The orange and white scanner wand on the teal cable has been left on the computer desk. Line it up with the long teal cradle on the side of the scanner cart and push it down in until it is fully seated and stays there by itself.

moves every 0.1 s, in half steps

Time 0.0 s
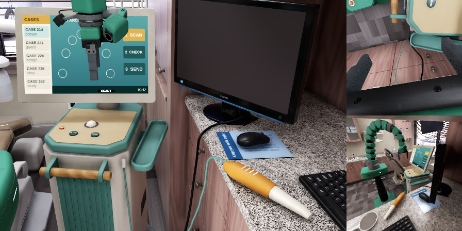C525 R444573467500600499483501599110e418472425

R500498500
R507500497500502500500
R520504491500506500500
R539510482500512500500
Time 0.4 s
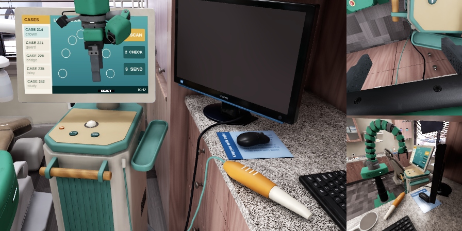C525 R447574466500600499487501599110e420473425

R559518473500518500500
R572524465500522500500
R581526460500522500500
R588528457500522498500
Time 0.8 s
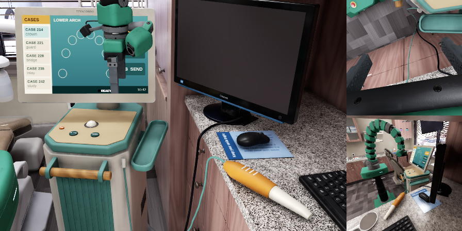C525 R464580458499600500503500600110e432476423

R592528458500522498500
R590528458500522498500
R590528458500522498500
R590528458498522498500
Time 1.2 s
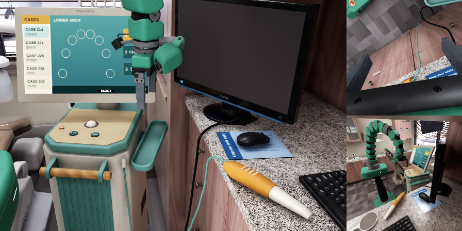C525 R484587449499600500520500598110e448481419

R588528457498524498466
R588528457500524498500
R588528457500522498500
R587530459500522498500
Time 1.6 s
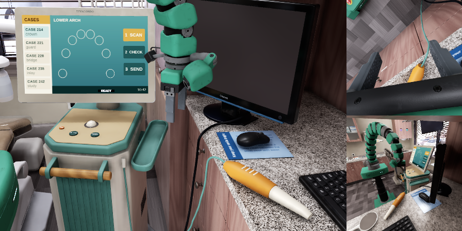C525 R504594440499600500537501593076e463488415

R588530457501522496500
R588530457501522496500
R589528460498522498500
R590528458498522498500
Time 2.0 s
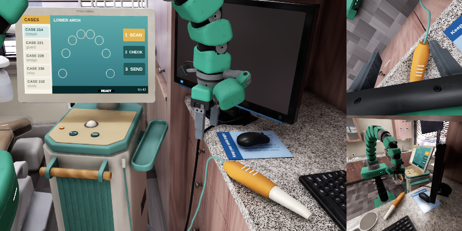C525 R524601431499600500552501585076e479496410

R589530460500524498500
R584528459500524498500
R581528462500522498500
R570522469500522498500
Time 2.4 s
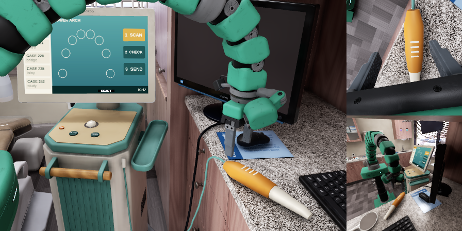C525 R542607422499600500566501575076e493507404

R559518475500522498500
R542514480500518498500
R529508486501512496500
R513506492498506498500
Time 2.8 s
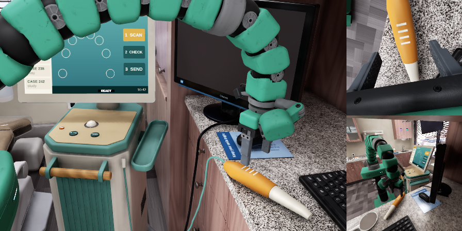C525 R551611418500600500575500566076e501514401

R505498497
hold
hold
hold
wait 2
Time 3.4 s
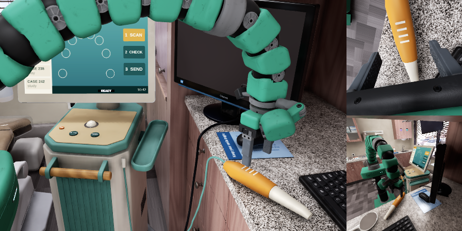C525 R551611418500600500575500566076e501515401

R498494502
hold
hold
hold
R498508500500502500486
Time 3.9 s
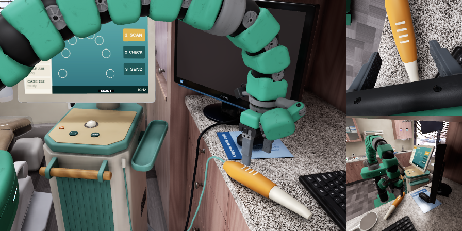C525 R551610418500600500575500566076e501514401

R498522500
R498538500502500500500
R496546499
R496546499
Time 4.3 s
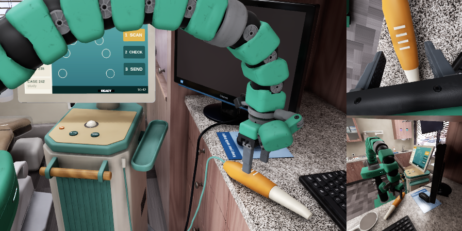C525 R551618418500600500575500566062e503519401

R496542501
R498532500
R498522500
R498516500
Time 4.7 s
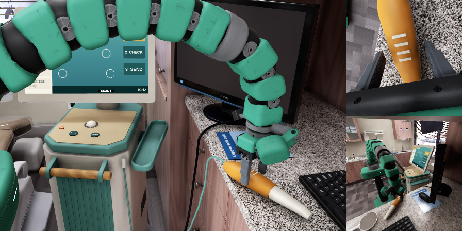C525 R551626418500600500575500566062e504524402

R498512500
R498506500
hold
R500496500500500498460
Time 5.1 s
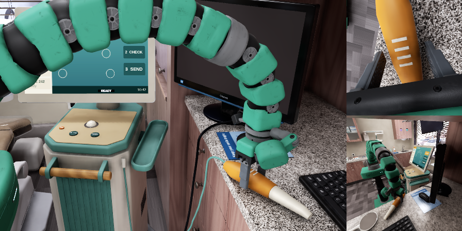C525 R551629418500600500575500566062e505526402

R500496500500500500460
R498496500500502500460
R498496500500502500460
R498498500500500500490
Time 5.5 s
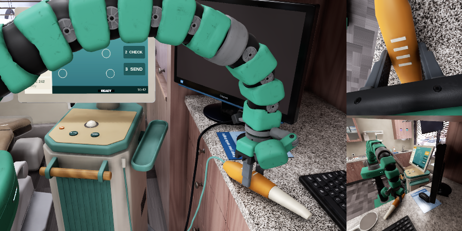C525 R551628418500600500576500565043e504526402

R500498500500500500490
R500498500500500500490
hold
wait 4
R500482500
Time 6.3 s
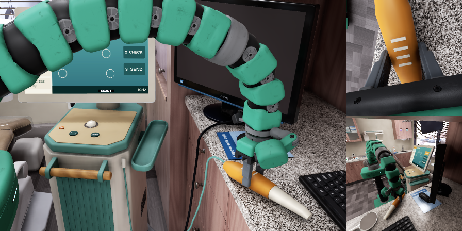C525 R551628418500600500576500565043e505526402

R498466500
R496444501
R491426505500498500500
R475422518500488500500
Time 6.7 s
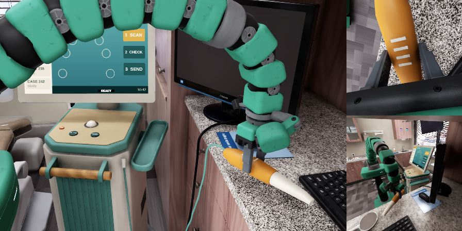C525 R549616419500600500575500566043e502518402

R454428535498476498500
R438446549498458498500
R428470555498442498500
R424486561499434496500
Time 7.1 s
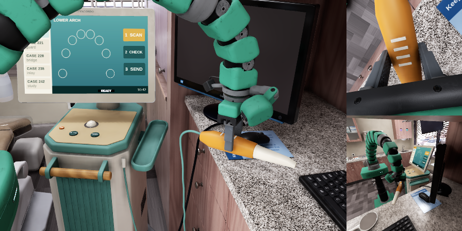C525 R536608430502600500546499589043e491507408

R419492562497432495500
R422494558499432496500
R422496558498432498500
R422502560501432496500
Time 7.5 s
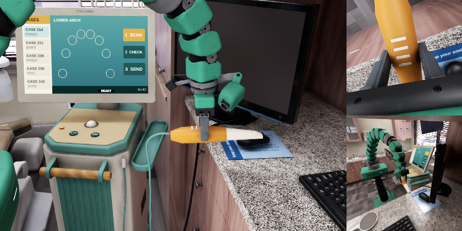C525 R519608443506600500495500600043e477502418

R424506561501434496500e455490527
R424516557501432496500
R428528559503432496500
R431544552502434498500
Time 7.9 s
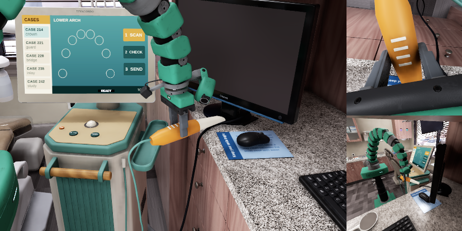C525 R502614456508600505446500584043e468502425

R438554547502432498500
R449560539503432496500
R459560530505434497500
R470552524504438499500
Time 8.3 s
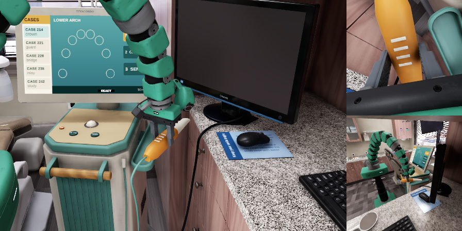C525 R491628464506599511411500545043e467511430

R479542515504444499500
R489532508504460499500
R493520505502478500500
R498508502
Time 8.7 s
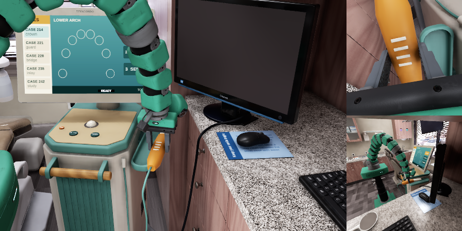C525 R489635466502599513402499520043e470518430

R500498500
hold
hold
hold
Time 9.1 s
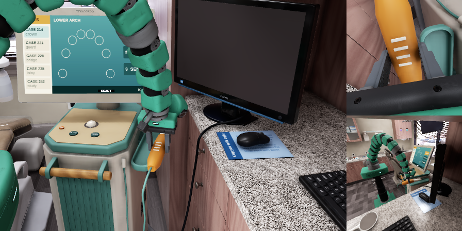C525 R489636466502599513402500520043e470518431

hold
R494496513
R487498530
R480502549
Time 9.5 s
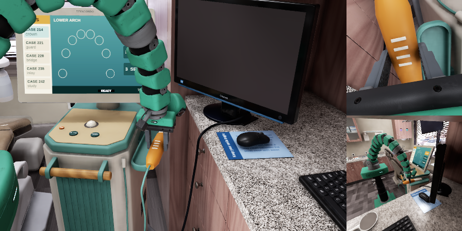C525 R487636471502599513402500521043e469519433

R476504561502500498500
R473504569
R473504571
R473510571
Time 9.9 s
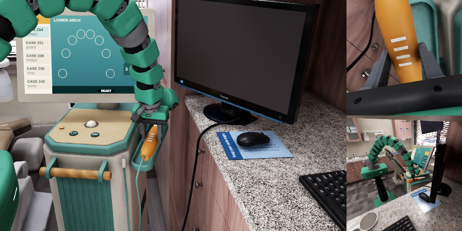C525 R482638486503599514402500521043e463523445

R474516565
R479522555
R487530544
R492532525
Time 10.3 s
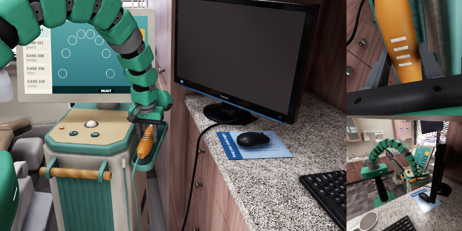C525 R477646498503599513402500520043e458530456

R498524510
R502516502
R500514502
R500510500
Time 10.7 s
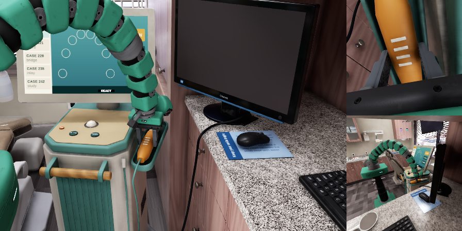C525 R478650499503599514402500521043e458535459

R500510500
R500510500
R500508502
R498506500
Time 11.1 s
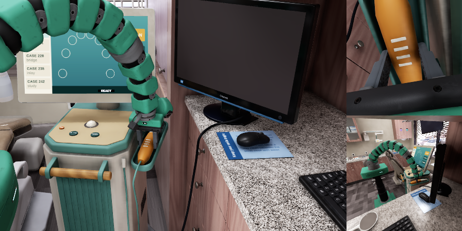C525 R478652499503599514402500521043e458537459

hold
hold
R498502500
R498500500500500500514
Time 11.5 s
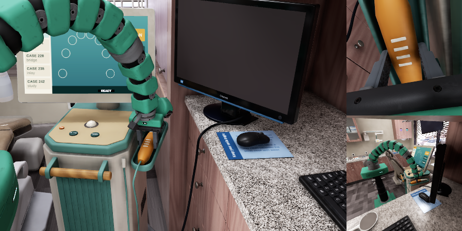C525 R478652499503599514402500521043e458537459

hold
hold
hold
R500498498
R499486496
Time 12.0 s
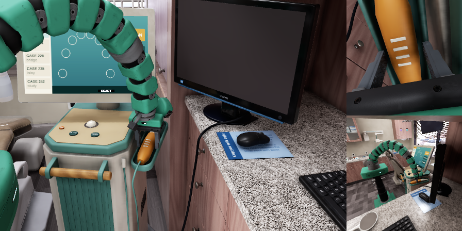C525 R478652499503599514402500521057e458537459

R499472496
R497454493
R498442489
R497430483
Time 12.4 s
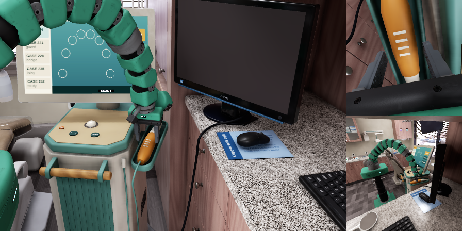C525 R477643497503599514402500521057e457529456

R493428479498500500540
R493432470498500500540
R493436468500500500540
R493446468500500502540
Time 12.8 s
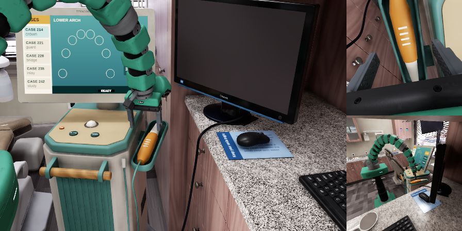C525 R476628492504599515402501521097e455516449

R492458474498500502513
R493468481
R496478487
R499488494
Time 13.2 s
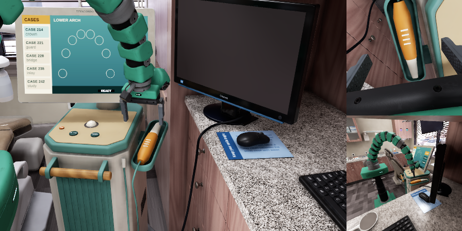C525 R475621487503599514402500521110e454509444

hold
hold
hold
hold
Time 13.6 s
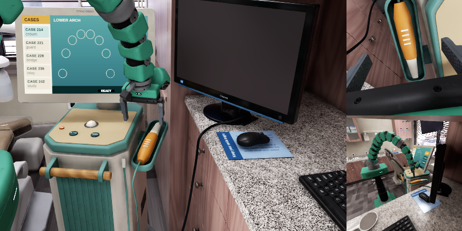C525 R475621487503599514402500521110e454509444

hold
hold
hold
hold
